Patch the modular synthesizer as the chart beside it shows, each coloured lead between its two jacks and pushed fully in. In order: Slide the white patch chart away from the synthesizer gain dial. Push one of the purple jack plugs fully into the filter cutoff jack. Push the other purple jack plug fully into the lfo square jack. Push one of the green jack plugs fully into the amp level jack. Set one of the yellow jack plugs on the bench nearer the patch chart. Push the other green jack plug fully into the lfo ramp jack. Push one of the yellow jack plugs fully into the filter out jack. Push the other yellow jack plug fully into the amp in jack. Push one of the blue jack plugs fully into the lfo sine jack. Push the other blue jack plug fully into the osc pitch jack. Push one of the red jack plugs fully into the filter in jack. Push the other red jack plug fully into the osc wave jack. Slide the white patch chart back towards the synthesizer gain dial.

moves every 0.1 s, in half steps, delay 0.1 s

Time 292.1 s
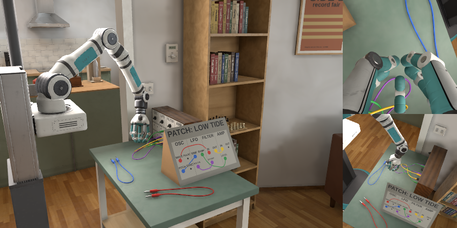C516 R451649639493592462434525571022t500486647i515495646m509513647r484522647l475492647e418508617

R484506491507536510500
R484508491507534510500
R486508492507534510500
R486508492507534510500
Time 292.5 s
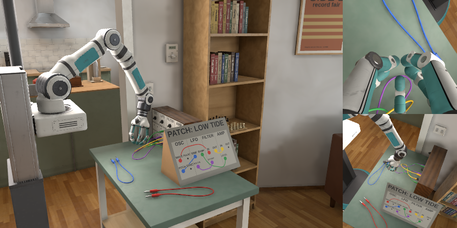C516 R448651638477593471454516587022t500486647i515495646m509513647r484522647l475492647e422509614

R485508494507534510500
R485508494507534510500
R484508491507534510500
R484508491507536510500
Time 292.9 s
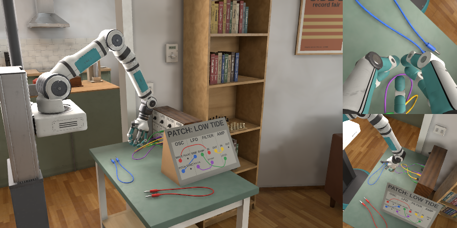C516 R444653638464592483478509597022t500486647i515495646m509513647r484522647l475492647e426509611

R485508494507536510500
R486508495506534512500
R486508495505534511500
R486508495506534509500
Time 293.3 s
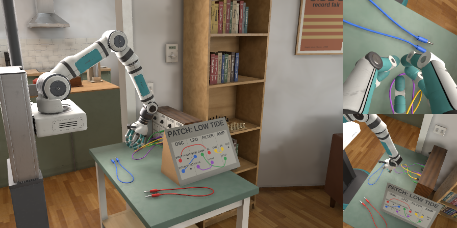C516 R441655637454589498504504600022t500486647i515495646m509513647r484522647l475492647e430510607

R485508494506534509500
R485508494505536511500
R485506494505536511500
R484506495505534511500
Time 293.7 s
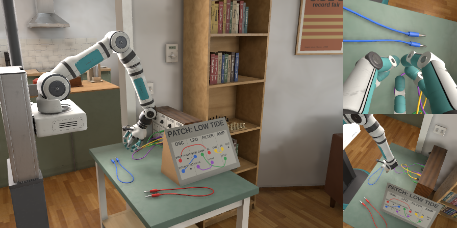C516 R438657637449585514530502595022t500486647i515495646m509513647r484522647l475492647e434511604

R484508495505534511500
R484508495505534511500
R486506495503534512500
R485506497503536512500
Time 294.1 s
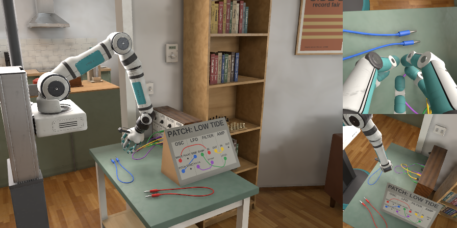C516 R434659637448580530553503585022t500486647i515495646m509513647r484522647l475492647e437513600

R484508495502536511500
R484506495503534510500
R482506497502534511500
R482506497500536510500
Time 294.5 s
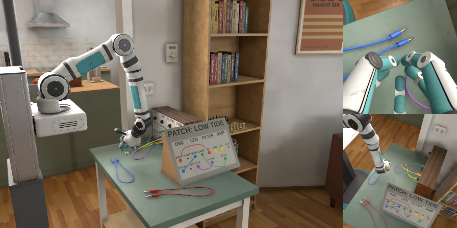C516 R431660637451575545573507568022t500486647i515495646m509513647r484522647l475492647e440514597

R482506497500536510500
R482506497502534511500
R482506497502534511500
R481506496500534510500
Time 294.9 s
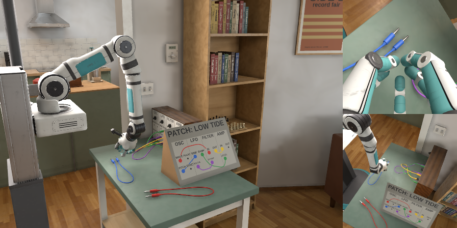C516 R428662637459571557588514546022t500486647i515495646m509513647r484522647l475492647e442516596

R484506495499532509500
R486504495497528508500
R488502496498522506500
R492502497499514504500
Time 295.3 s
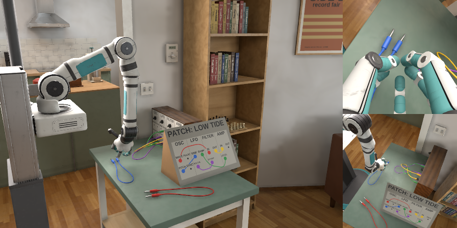C516 R425664637468570564595521525022t500486647i515495646m509513647r484522647l475492647e443518596

R497502498500508503500
hold
hold
hold
R486508522
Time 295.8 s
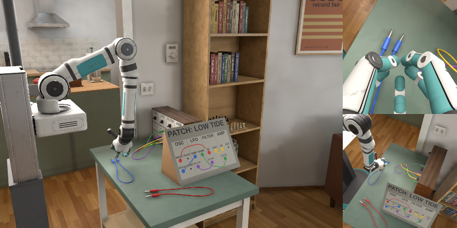C516 R424664637470569566595523520022t500486647i515495646m509513647r484522647l475492647e443519596

R475522548
R470536562
R471542560501498498500
R479542546
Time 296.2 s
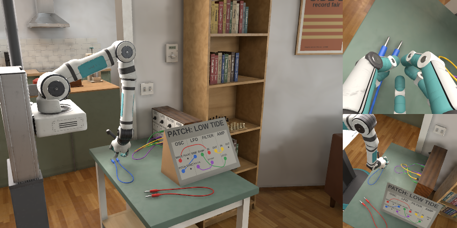C516 R419670648470569565595523520022t500486647i515495646m509513647r484522647l475492647e439526609

R486536527
R493528510
R498520503
R506512505500504500500l498500500
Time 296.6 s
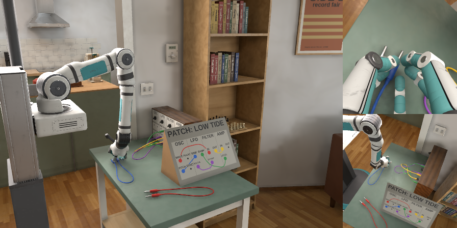C516 R416677653470569565595522521022t500486647i515495646m509513647r484522647l476492647e438532614

R512506507500506500500l493501502
R517502507501506498500l490500503
R516500505501506498500l494500502
R506502499l499500500
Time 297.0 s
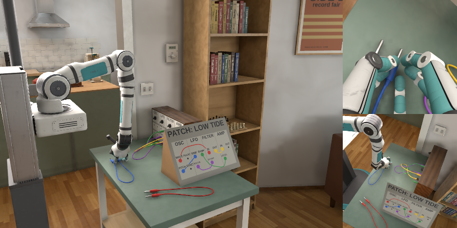C516 R419679655472570566596522518022t500486647i515495646m509513647r484522647l473492647e438534614

R495504496500502500500l503500499
R495506496l505501498
R497506498l505501499
hold
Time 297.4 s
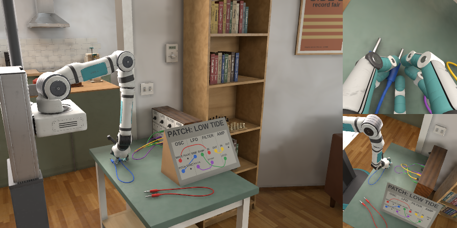C516 R419680655473570567596522516022t500486647i515495646m509513647r485521646l475492646e438535614

Rr497501501l501500501
Rr494502502l498500501
Rr492503503l497499501
Rt500498500r499500501l500501500
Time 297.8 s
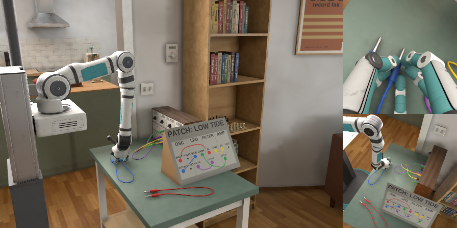C516 R419681655474570567596522516021t500486647i515495646m509513647r486520646l478492646e438535615

R500502497500498500500r501497501l504502500
R500504497500494500500
R498504499502492501500r501496501l501501501
R498504499502494501500r501496500l497500500
R498506499500496500500r501495500
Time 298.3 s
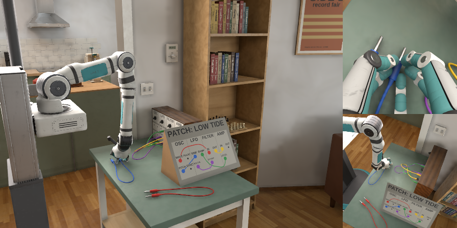C516 R419681655471570566596522519019t500484647i515495646m509513647r490518646l481492646e438536614

R497506498t500502499i497501499m498497498r499497499l501503499
Rt500505497i493502496m495493496r501494497l505505498
Rt500508496i489503494m492490493r503491494l509507496
Rt500507496i490503494m494491494r503490494
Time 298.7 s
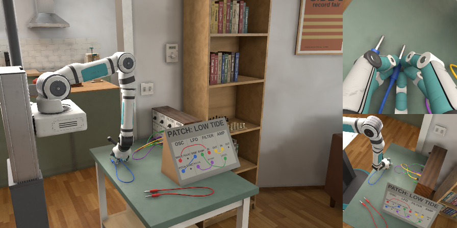C516 R419682655470570565595522521014t500486646i513496645m508511645r492516646l484491644e439536614

Rl507507495
Rt500499501i501500501m502501501r497497500l498504500
Rt500498501
hold
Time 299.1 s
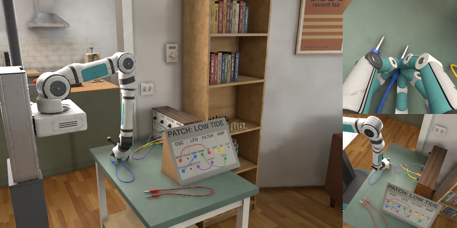C516 R419682655470570565595522521009t500489644i510496644m505508643r494515644l487492644e439537614

Rt500497502i504499502m504504503r498498502l499503503
Ri504499502r497497502l499504503
Rr497496502l499505503
Rr496496501
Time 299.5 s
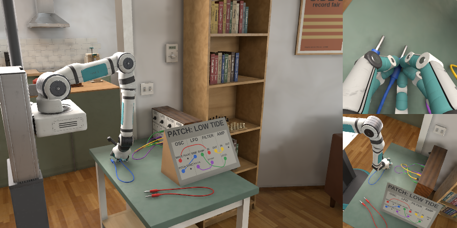C516 R419682655470570565595522521016t500485647i514495646m509512646r494516646l486491646e439537614

R500498500499502502500m500501500l498506501
R499492502495504504500r495495500
R499484504491506506500r495495500l498507500
R501478506490508507500r495493499l499508499
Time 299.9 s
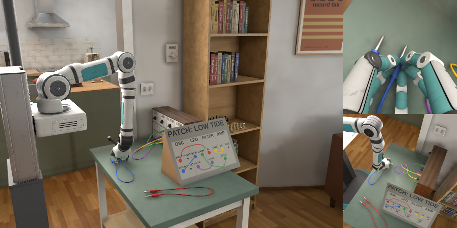C516 R419681655470570564595523519017t500484647i515495647m509513647r492516648l484492648e438535614

R506470509487514508500l501508498
R509462514481518509500r497492498l502508497
R513458519479522509500r498491497l504509496
R515456523476524509500
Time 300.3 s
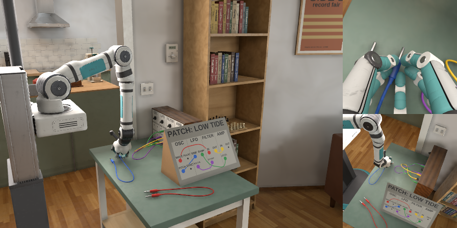C516 R420676657472576559595530506018t500484647i515495647m509513647r489516649l481493649e433527616

R514456525476526509500r499490496l505509496
R513456527477526508500l506509496
R513458527479528505500r499489495l507510495
R515462531480528503500r499489495
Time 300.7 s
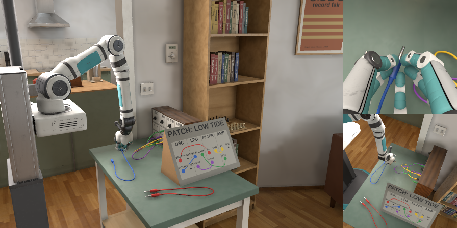C516 R424665664478585549591536479018t500484647i515495647m509513647r489516648l481493648e422512617

R515466533483528500500l507511495
R519468539485530497500r499488495l508511495
R523472544486532495500r499487495l508511494
R526474549489534492500l508511494
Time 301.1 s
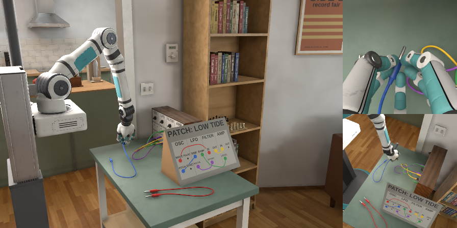C516 R428659671487590542585532458018t500484647i515495647m509513647r490516647l482493648e416507618

R529478556493534490500r499486495l508512494
R532482561495534486500r499486494l508512494
R535488560499534484500r499485494l508512494
R536490559502534484500l509513494
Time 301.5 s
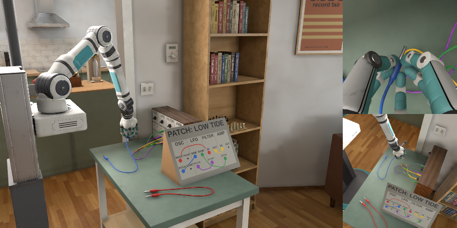C516 R435655683504593537573522436017t500484647i515495647m509513647r491516647l483493647e409505622

R531492550502530487500r499485494
R525492541504524488500r499484494
R524492535504520488500l509513493
R526494539506522485500r498483494l509514493
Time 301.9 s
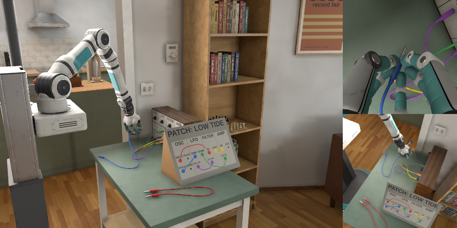C516 R443654695523591535558516420017t500484647i515495647m509513647r491516647l484493647e405509627

R533496546509528484500r498483493
R538496550510530483500r498482493
R541500545511530481500l509515493
R543500539513528479500
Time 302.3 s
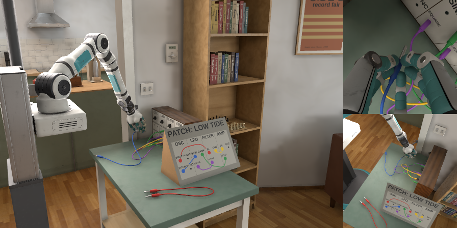C516 R449653704538586534545515412017t500484647i515495647m509513647r491515647l484493647e403514631

R545502533514528478500r497482493
R544504525514524481500r497481492l509516492
R537504517512518484500
R530502507509512487500l510517492
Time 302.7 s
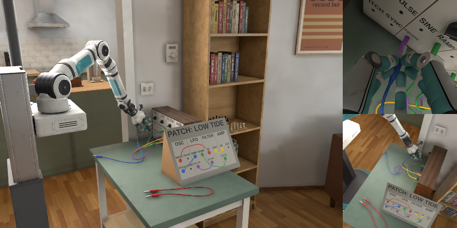C516 R460654712556576532528519406017t500484647i515495647m509513647r491515647l484493647e402524636

R520502503507508490500r497480492
R513500499505506494500
Rr496479491l510518491
R500498497
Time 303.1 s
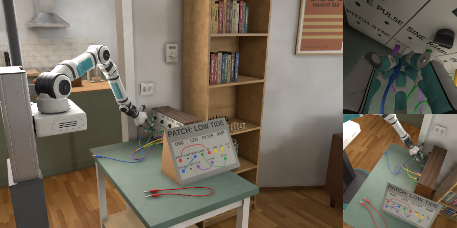C516 R465655714564570532523522405017t500484647i515495647m509513647r491515647l484493647e403528638

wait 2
Rr496478491l510519491
R501498498r496478490l510519490
R510498500498500503500
R518498503497500508500r495477490
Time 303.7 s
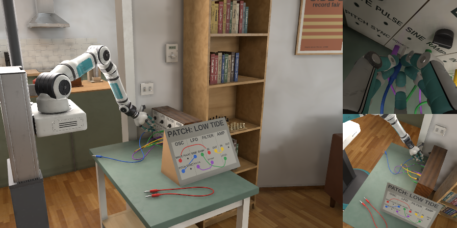C516 R465655714564570532523522405017t500484647i515495647m509513647r491515647l484493647e403529638

R516496505r495477490l510520490
R514496505
R512498504
R510498503r495476489l511521490
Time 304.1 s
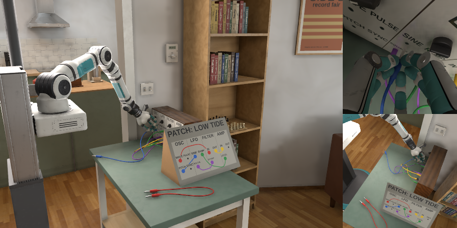C516 R469655716562572531522521405017t500484647i515495647m509513647r491515647l484493647e405530637

R510494503
R508494503l511521489
Rl511522489
Rr494475489
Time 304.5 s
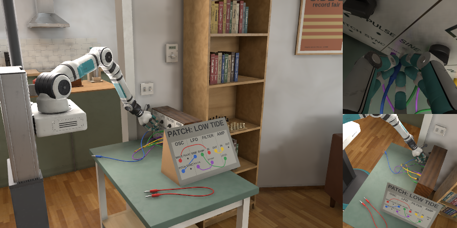C516 R471655717562572531522522405016t500484647i515495647m509513647r491515647l484493647e406531637

R500496497
hold
Rr494475488l512523488
hold
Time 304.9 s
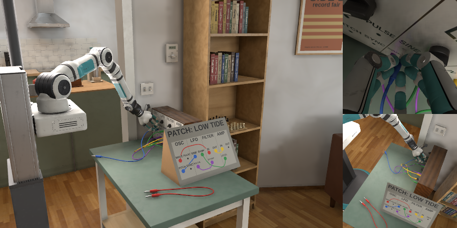C516 R471655717562572531522521405017t500484647i515495647m509513647r491514647l484493647e406531637

R501498496502498497500r494474488
R501496496504496491500
R501496498505496489500l512524488
R500498500507496488500r494473487l513524487
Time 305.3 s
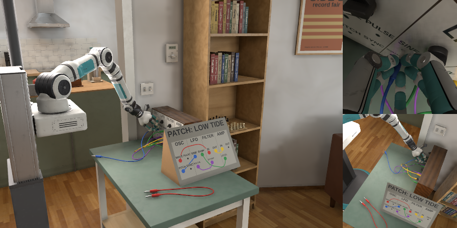C516 R472654717565568534525523406017t500484647i515495647m509513647r491515647l484493647e406531638

R501498498508496486500
R501498498507496488500r495473487
R504496498507496488500l513525486
R504496498508496486500
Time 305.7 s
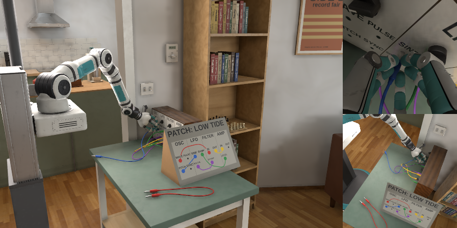C516 R472654717570560539530524408017t500484647i515495647m509513647r490515647l483493647e405533638

R504496501507498490500r496472486l514525486
R506496502504498495500l515525485
R508494503
R509496501r497471486
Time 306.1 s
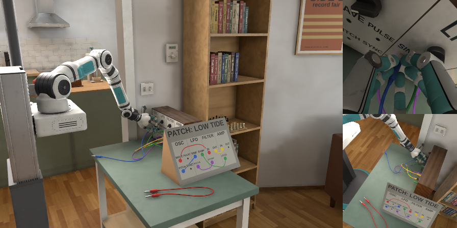C516 R472654718571556542533526409017t500484647i515495647m509513647r489515647l483494647e405534639

R510494503r497471485l516525484
R514494505r498470485
R517494507l516526484
R519494509l517526484
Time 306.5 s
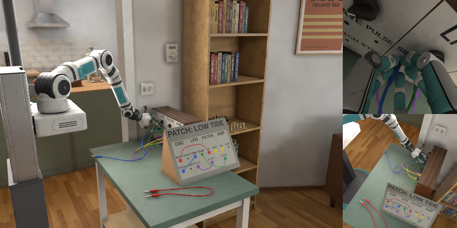C516 R473654718571557542533525409018t500484647i515495647m509513647r489515647l483494647e406535639

R520494510r499469484l517526483
R522494511
R519496509l518526483
R515494506r500469483l518526482
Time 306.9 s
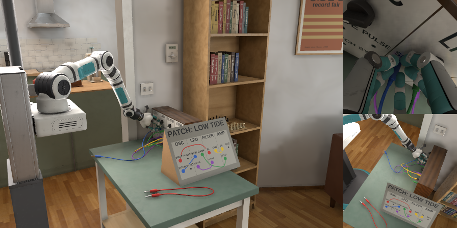C516 R476654720571557542533525409018t500484647i514495646m509513647r489515647l483494647e407536638

R515494506r500468483
Ri502500501l519526482
hold
Rr501467482l519526481
Ri503499501
R509496501l520527481
R500498497r501467481
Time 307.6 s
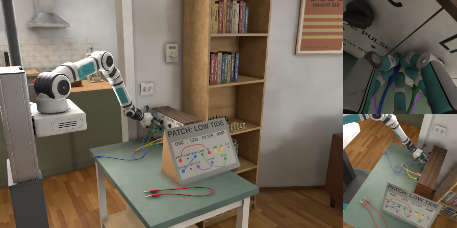C516 R476654720571557541533525409017t500484647i514495646m509513647r489515647l483494647e407536638

R496500495i503499501r501467481l520527480
R493500492i503500501r501467481
R493500492i502500501r501467481l520528480
Ri500501500r500467481
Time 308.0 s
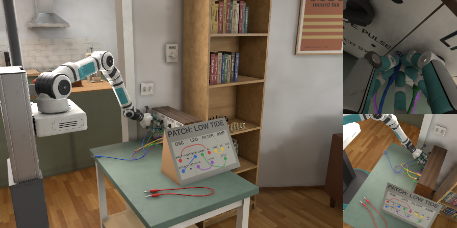C516 R475655719571556542533526409016t500484647i516494647m509513647r491514647l484493647e407536639

Ri499500500
Rl518529480
Rt500502500r498470484l516527483
Rr496505500l494498500
hold
Rr496505500
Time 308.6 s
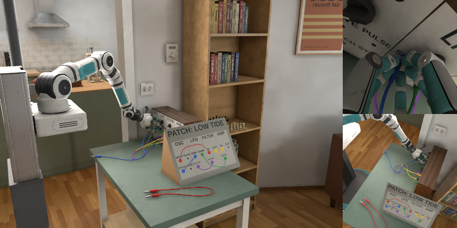C516 R475655719572556542533526409016t500486647i516495647m509513647r492515647l484492647e406536639

Rr495504500l494499500
Rr495504500l493499500
Rr496504500l496499501
Rr498503500l499500501
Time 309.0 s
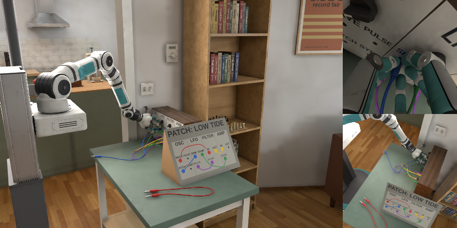C516 R474655719572556542533526409020t500486647i516495647m509513647r487520646l478490646e406536639

Rr499501500l500501500
Rl500502500
Rr500499500
Rl499501500
Rr500499500
hold
R489488495496496502500l499500500
